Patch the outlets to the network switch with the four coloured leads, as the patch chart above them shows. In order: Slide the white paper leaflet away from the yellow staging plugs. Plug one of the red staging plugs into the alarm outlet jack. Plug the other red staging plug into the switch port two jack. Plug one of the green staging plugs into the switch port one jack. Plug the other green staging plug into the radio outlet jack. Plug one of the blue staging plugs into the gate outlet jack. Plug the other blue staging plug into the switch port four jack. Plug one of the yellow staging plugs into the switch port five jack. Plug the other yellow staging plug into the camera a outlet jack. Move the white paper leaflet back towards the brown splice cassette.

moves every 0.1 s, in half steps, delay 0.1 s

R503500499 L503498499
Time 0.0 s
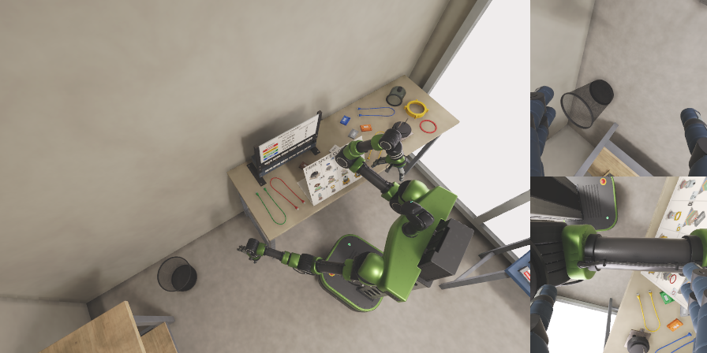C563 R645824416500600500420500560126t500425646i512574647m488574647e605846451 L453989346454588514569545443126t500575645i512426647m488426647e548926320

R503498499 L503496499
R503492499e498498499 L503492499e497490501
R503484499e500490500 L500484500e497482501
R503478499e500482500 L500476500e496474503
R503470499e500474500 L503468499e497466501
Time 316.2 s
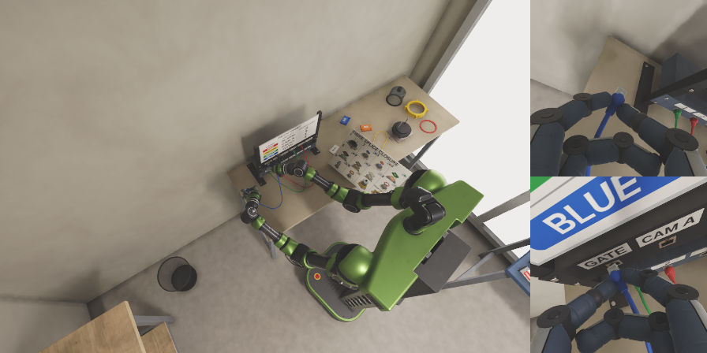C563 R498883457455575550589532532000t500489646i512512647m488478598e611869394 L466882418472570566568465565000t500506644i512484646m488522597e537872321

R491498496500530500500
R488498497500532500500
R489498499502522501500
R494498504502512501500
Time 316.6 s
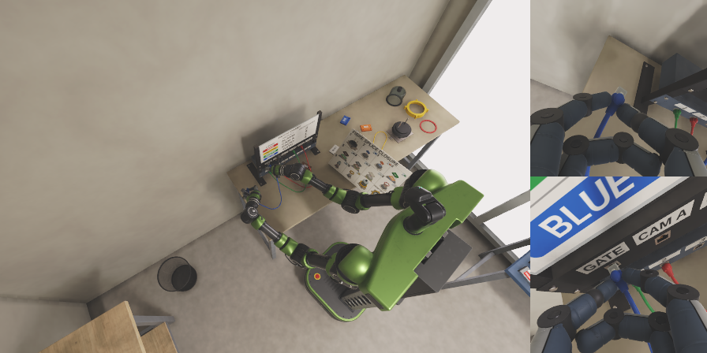C563 R497883457464575556593531518000t500490646i512513647m488478598e608868392 L466882418472570566568465565000t500506644i512484646m488522597e537872321

hold
L502500501
hold
hold
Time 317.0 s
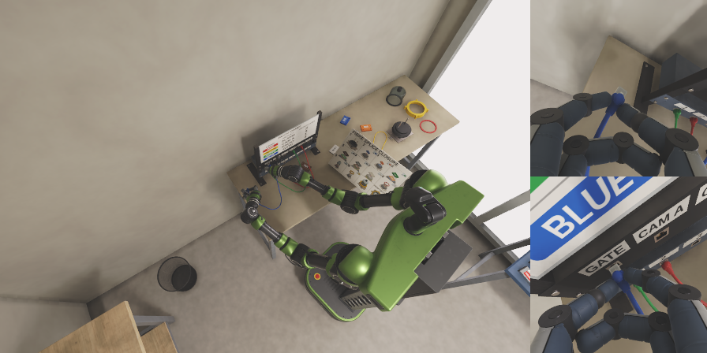C563 R496883457467574558594531513000t500491645i512514648m488478598e607867391 L466882418472570566568465565000t500506644i512484646m488522597e537872321

R504498497
R508498493500498500500
R511498492501490498500
R515498492504482497500
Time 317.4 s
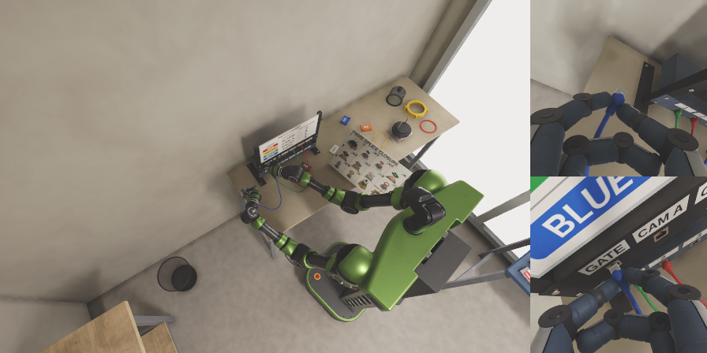C563 R496883457467574558594531513000t500491646i512514648m488478598e608867391 L465882418472570566568465565000t500506644i512484646m488522597e537872321

R516498494505478498500
R514496494505476498500
hold
R505498498501492498500
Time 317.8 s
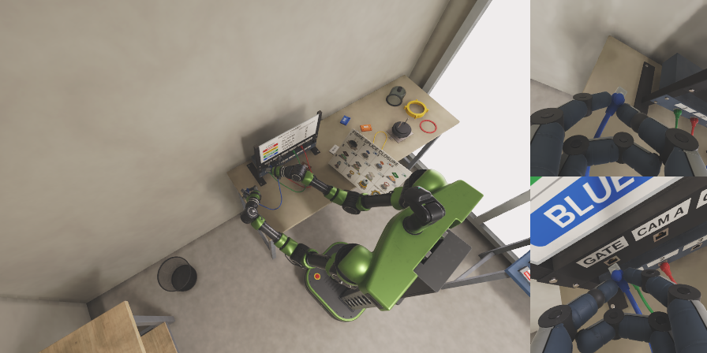C563 R498883456461573556592529525000t500491646i512513648m488478598e611869391 L466882418472570566568465565000t500506644i512484646m488522597e537872321

hold
hold
hold
R503500504500498500500
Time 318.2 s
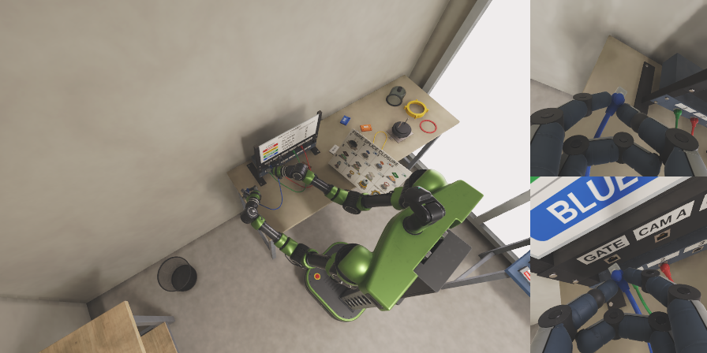C563 R498883455460574555591528529000t500491646i512513648m488478598e611869391 L465882418472570566568465565000t500506644i512484646m488522597e537872321

R502500505500496500500
R500500509
R498498508
R497498507
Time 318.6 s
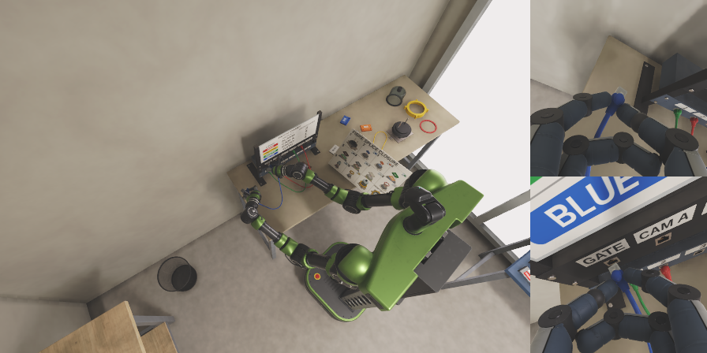C563 R498883457459574554591528530000t500491646i512513648m488478598e611869392 L466882418472570566568465565000t500506644i512484646m488522597e537872321

hold
R501498503
hold
R504498502
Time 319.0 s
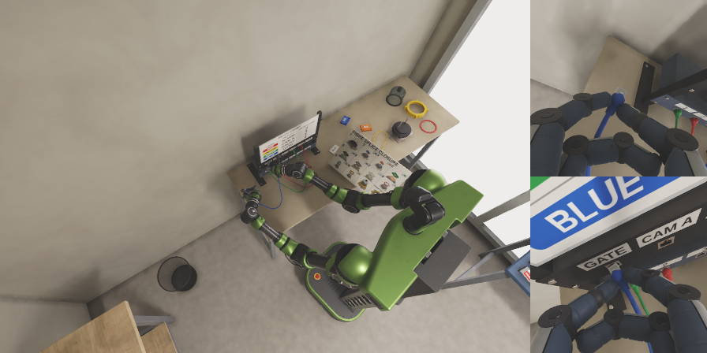C563 R497883457459574554591528530000t500491646i512513648m488478598e610868393 L466882418472570566568465565000t500506644i512484646m488522597e537872321

R505498503
hold
R505498503500502500500
R500498500498512499500
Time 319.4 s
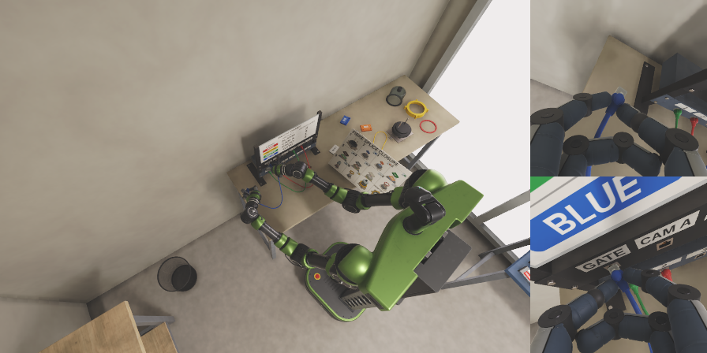C563 R498883458459574554591528530000t500490646i512513648m488478598e611868393 L465882418472570566568465565000t500506644i512484646m488522597e537872321

R496498498498522499500
R490498497500530500500
R490500497500532500500
R491500500502522501500
